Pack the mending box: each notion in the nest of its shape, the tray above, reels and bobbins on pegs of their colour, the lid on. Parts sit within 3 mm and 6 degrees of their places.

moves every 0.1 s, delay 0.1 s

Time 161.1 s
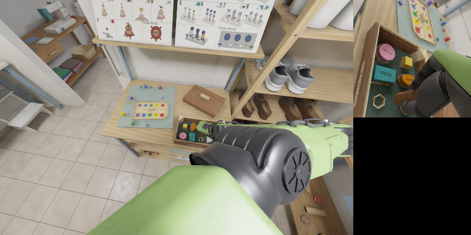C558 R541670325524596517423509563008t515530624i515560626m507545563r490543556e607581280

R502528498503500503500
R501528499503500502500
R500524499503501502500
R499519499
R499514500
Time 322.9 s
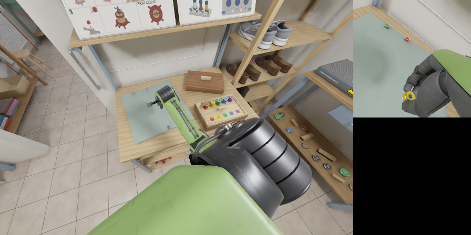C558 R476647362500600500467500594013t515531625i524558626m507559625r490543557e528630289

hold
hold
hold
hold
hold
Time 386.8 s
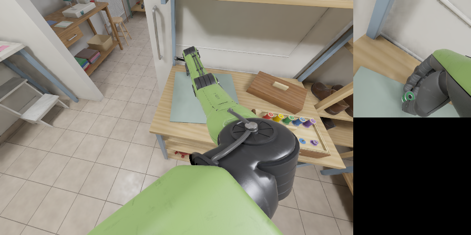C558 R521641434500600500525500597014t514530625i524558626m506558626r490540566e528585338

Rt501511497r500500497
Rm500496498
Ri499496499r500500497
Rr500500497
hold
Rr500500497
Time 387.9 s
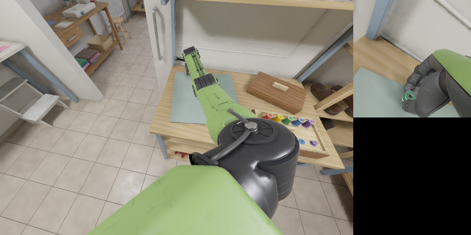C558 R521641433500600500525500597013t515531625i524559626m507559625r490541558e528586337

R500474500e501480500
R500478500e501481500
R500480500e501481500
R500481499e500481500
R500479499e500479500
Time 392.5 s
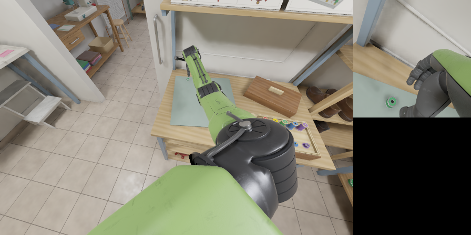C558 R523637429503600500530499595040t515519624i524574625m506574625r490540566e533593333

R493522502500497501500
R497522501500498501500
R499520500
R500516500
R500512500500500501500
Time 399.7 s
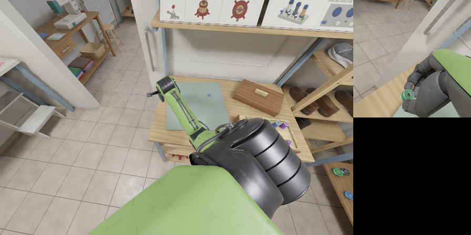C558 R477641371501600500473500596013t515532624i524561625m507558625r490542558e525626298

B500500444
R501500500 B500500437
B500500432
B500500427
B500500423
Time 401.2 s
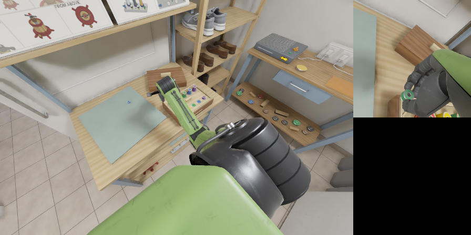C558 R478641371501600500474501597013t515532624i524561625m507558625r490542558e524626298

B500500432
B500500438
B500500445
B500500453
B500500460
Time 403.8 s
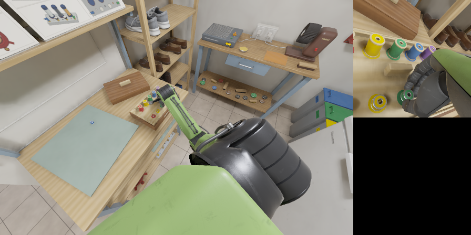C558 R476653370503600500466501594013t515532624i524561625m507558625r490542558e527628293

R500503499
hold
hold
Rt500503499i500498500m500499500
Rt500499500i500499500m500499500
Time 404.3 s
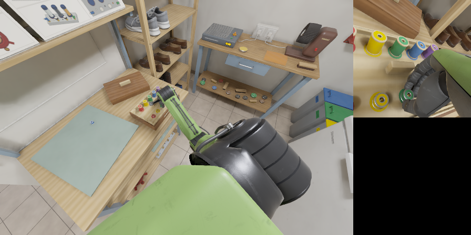C558 R476654370503600500465501594013t515532624i524561625m507558625r490542558e527629292

Rt500498500i500502500m500502500
Rt500497500i500503500m500503500
Rt500496500i500505500m500504500
Rt500495500i500507500m500509500r500499502
Ri500508500r500499505
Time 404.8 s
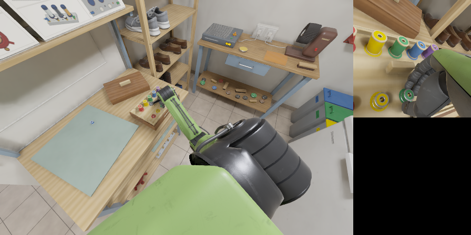C558 R476655370504600500465501594022t515527624i524565625m507563625r490542558e527629293

Ri499508501r500499506
Ri499506501r500499505
Rr500499503
R500496501r500500502
R500489501
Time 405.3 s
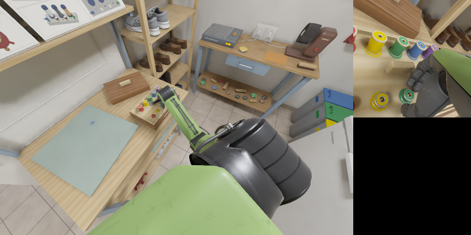C558 R476654370503600500465501594030t515525624i523571625m507569625r490540565e527629293

R499479502i501499500r500500501
R497470503501500500500i501496500
R490468509501499500500
R479471520500498500500
R468480530499497501500
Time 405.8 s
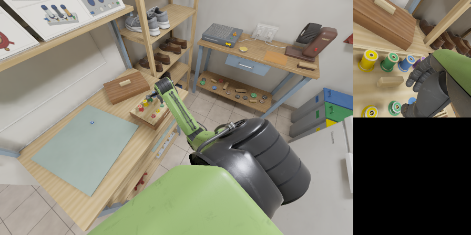C558 R473642373504600501465500594029t515525624i524569626m507569625r490540566e524626297

R462489536499496501500
R462496536499495501500
R463500535500495501500
R467504532500495501500
R471506527501496501500
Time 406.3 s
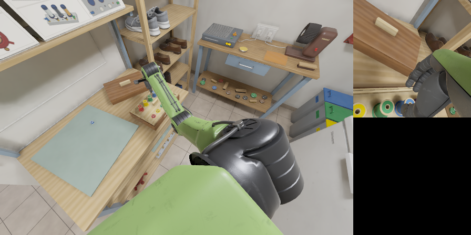C558 R455638390502600499458502591029t515525624i524569626m507569625r490540566e506614311

R475506523501497501500
R480506519502497501500
R486504512
R494503505501499501500
hold
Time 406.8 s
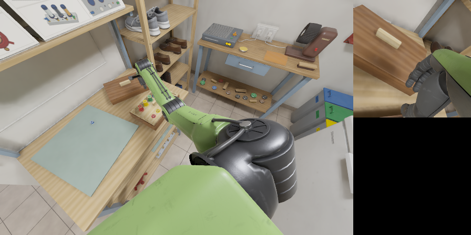C558 R444640400501600500453501588029t515525624i524569626m507569625r490540566e497602319

hold
hold
hold
hold
B500500507
B500500520
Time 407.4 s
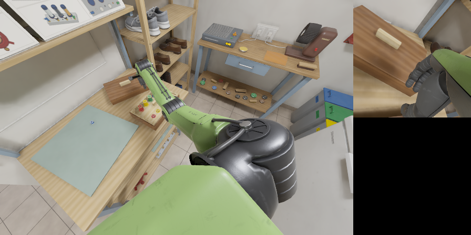C558 R444641400501600500453500588029t515525624i524569626m507569625r490540566e497602319

R498500499 B500500537
B500500551
B500500562
R499499500 B500500569
B500500573
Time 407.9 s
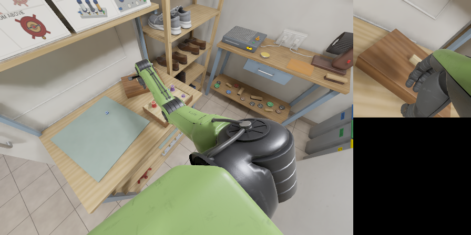C558 R444641400501600500453500588029t515525624i524569626m507569625r490540566e499602319

B500500576
B500500574
R499500500 B500500569
B500500560
B500500549
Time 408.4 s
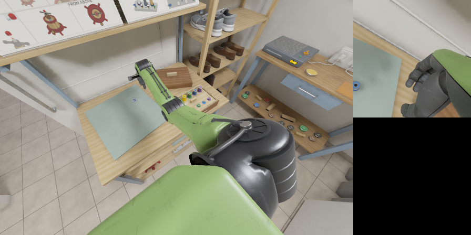C558 R444641400501600500453500588029t515525624i524569626m507569625r490540566e499601319

R501500500 B500500536
R502500500 B500500522
hold
R502500500
hold
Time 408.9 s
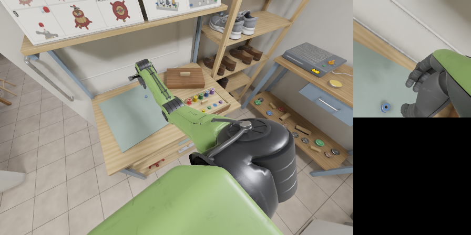C558 R444641400501600500453500588029t515525624i524569626m507569625r490540566e497601319

hold
hold
hold
R496507499t500495500i500505500m500505500
R492516498500499501500
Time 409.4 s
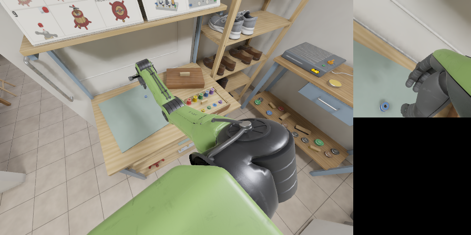C558 R444641400501600500453500588029t515525624i524569626m507569625r490540566e497602319

R493527497
R497533499500499500500
R500535500
R500532500
R500527500
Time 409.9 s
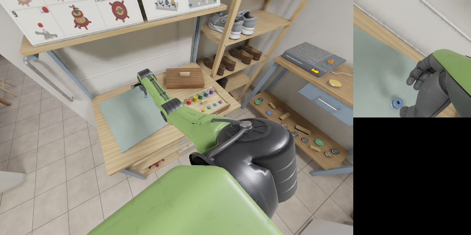C558 R442656400500600500451500587039t515520624i524574626m507574625r490540566e496601319

R500521500500500500500
R500514500
R500511499
R500507500
R500505500
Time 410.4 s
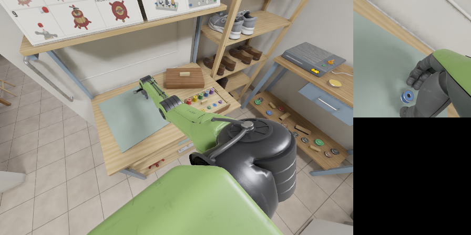C558 R442665399500600500451500587039t515520624i524574626m507574625r490540566e494599320

hold
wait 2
Rt500505500i500494500m500495500
hold
Ri500494500m500495500
Rt500503500i500494500m500495500
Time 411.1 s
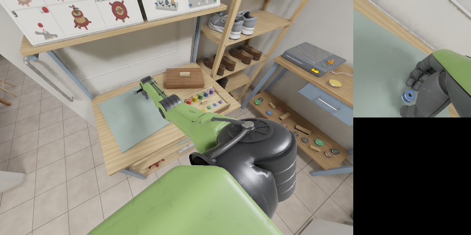C558 R442666400500600500451500587032t515523624i524570626m507570625r490540566e494598320

Rt500503500i500494500m500495500
Rt500503500i500494500m500495500
Rt500503500i499494500m500495500
Rt500504500i499494500m500495500
Ri500493499m500495500
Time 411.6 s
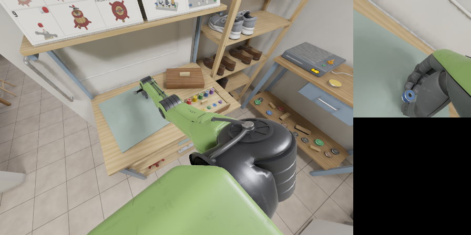C558 R442666400500600500451500587020t515527624i524562626m507563625r490540566e494598321

Rt500504500i500493499m500495500
Rt500499500i500498499m500494500
Rt500504499i499498499m499499499
Rt501509498i499497499m499498498r500500497
Rm499499498
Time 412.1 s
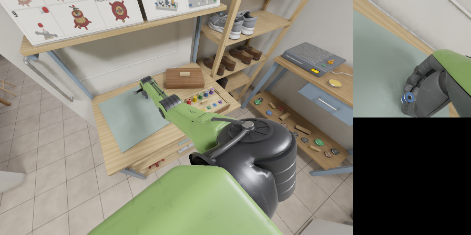C558 R442666400500600500451500587015t515527625i524558625m507557626r490540566e494598321

Rm500498499r500500497
Ri499496499r500500497
Rm500497499r500500497
R500501500r500500497
hold
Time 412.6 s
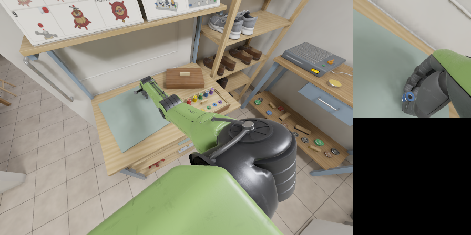C558 R442666400500600500451500587014t515529624i524558626m506559625r490540561e494598321

R500498500r500501498
R500492500
R500486501t501508498i499495498
R501480500500501500500r500501499
R505478498500502500500
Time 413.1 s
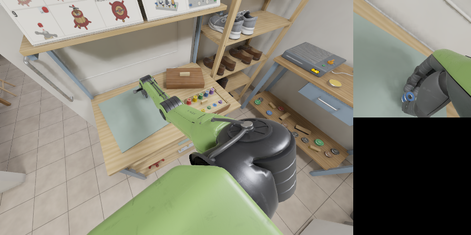C558 R442663399500600500451500587014t515529624i524558626m506559625r490541558e495599319

R511478495500503501500
R517480491500504501500
R524482488500505500500
R530484485499506500500
R535485482499507500500
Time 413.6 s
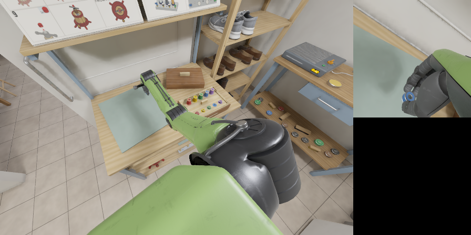C558 R449652396499600500457500590014t515529624i524558626m506559625r490542558e502609314

R539486481500509500500
R542487479500510499500
R541488480499510499500
R538489481499510499500
R533489484500509499500
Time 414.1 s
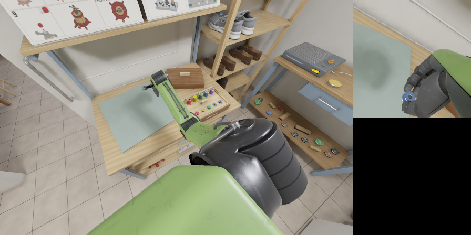C558 R469645386500600500471500596014t515529624i524558626m506559625r490542558e517620306

R529489486500508499500
R521492490500505499500
hold
hold
R499499501
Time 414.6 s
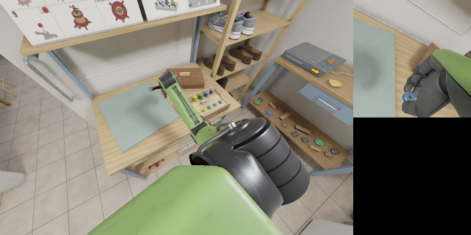C558 R481641380501600501482499598014t515529624i524558626m506559625r490542558e528623303

hold
R500499500500500500500 B500500497
B500500487
B500500472
R501500500 B500500457
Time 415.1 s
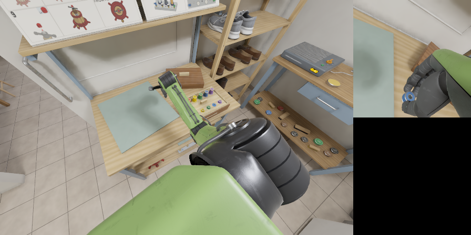C558 R481640380501600500482500598014t515529624i524558626m506559625r490542558e528623303

R502500500500501500500 B500500444
R502500500 B500500435
B500500428
B500500425
R500500499 B500500424
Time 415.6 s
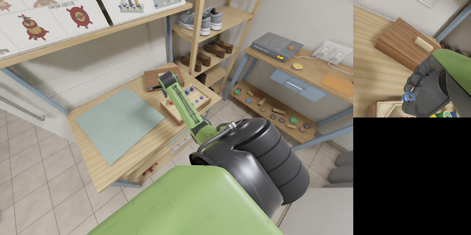C558 R482640380501600500483500599014t515529624i524558626m506559625r490542558e528623303

B500500427
B500500434
B500500443
R499500500 B500500455
B500500468
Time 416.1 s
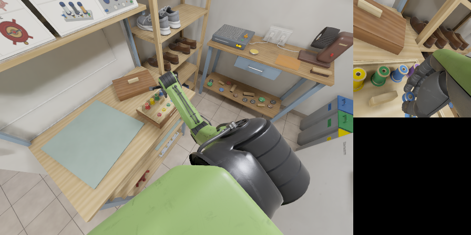C558 R482641380501600500483500599014t515529624i524558626m506559625r490542558e528623303

B500500484
R498499500
hold
R499500500
hold
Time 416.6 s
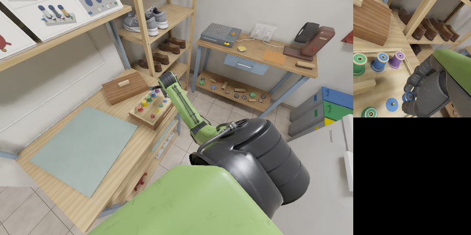C558 R481640380501600500483500599014t515529624i524558626m506559625r490542558e528623303

hold
R498509500500498499500
R495517501499496499500t500508498
R495521500499496499500
R498519500
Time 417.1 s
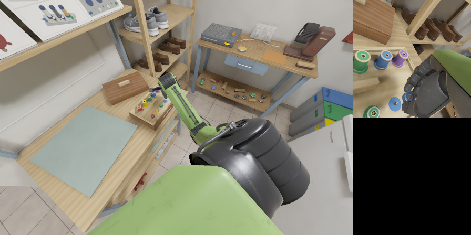C558 R480644380502600500480501598014t515529624i524558626m506559625r490542558e527624303

R500516500500499500500
R501511500500499500500
R500507500
R500506500
R500506500
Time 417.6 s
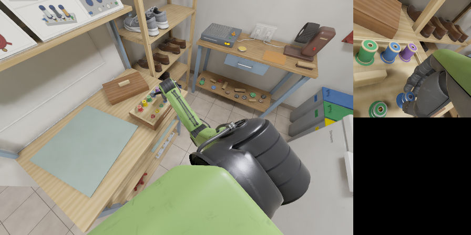C558 R480651380502600499478501598014t514529624i524558626m506559625r490542558e527625301

R500505499
R500505499500499500500
R500505500
hold
hold
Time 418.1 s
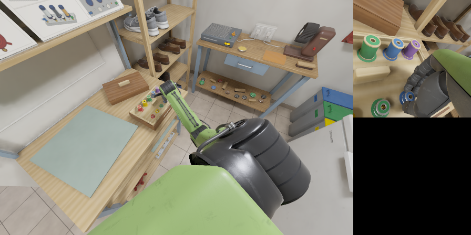C558 R480654380502600499477501597014t514529624i524558626m506559625r490542558e528625300

hold
Rt501504499i500498499m500499499
Rt500499500i500499500m500499500
Rt500498500i500502500m500501500
Rt500497500i500503500m500503500
Rt500497500i500504500m500504500
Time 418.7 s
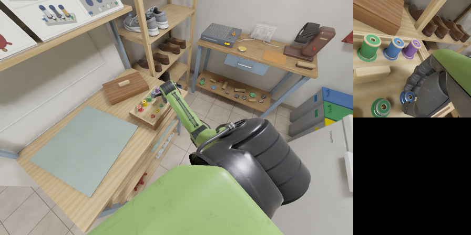C558 R480654380502600500477501597016t514528624i524558626m506559625r490542558e528625300

Rt500495500i500510500m500509500r500499502
Rt501498500i500510500r500499505
Ri500510500r500499506
Rt501501500r500499505
Rr500499504
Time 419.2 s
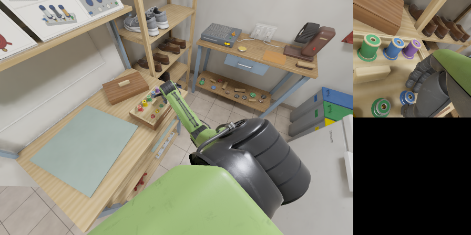C558 R480654380502600499477501597030t514524624i524569625m506569625r490541562e528625300

R500496500r500500502
R500489500
R499481500501501500500i500498500
R500474500i500497500
R500478500500502500500r500500501
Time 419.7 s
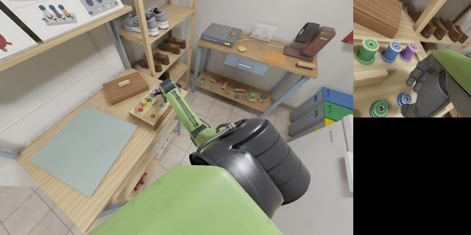C558 R480650380502600500478501597031t515524624i524572625m506569625r490540565e528625301

R500489500
hold
hold
hold
Rt500496501i499505502m500496498
Rt500485502i497517502m499483486
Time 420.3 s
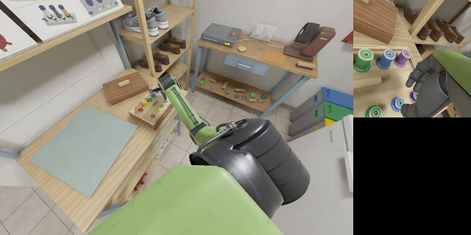C558 R480645380502600500479501598030t515524624i524569625m506569625r490540566e527624302

Rt500473501i496528501m499476469
Rt500469498i493529497m500479460
Rt500477497i494520496m501493468
Rm501499480
Rm500500491
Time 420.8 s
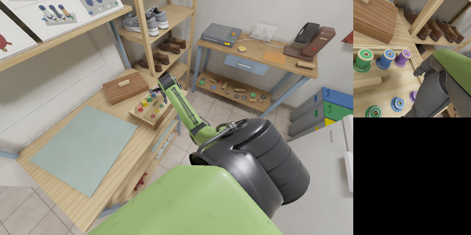C558 R480645380502600500479501598068t515491624i516604624m506544581r490540566e527624302

Rm500499495
hold
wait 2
R508497501500503500500t500504501i499496501
R516495502500508500500
R525493503500512501500i500497501
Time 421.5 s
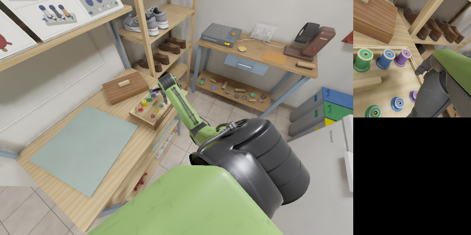C558 R481644380502600500481501598070t515489623i515605624m506543574r490540566e528624303

R529492503500514501500t500501501
R533491504500517501500
R535491504500518501500
R535490504500519501500
R535490503501519501500
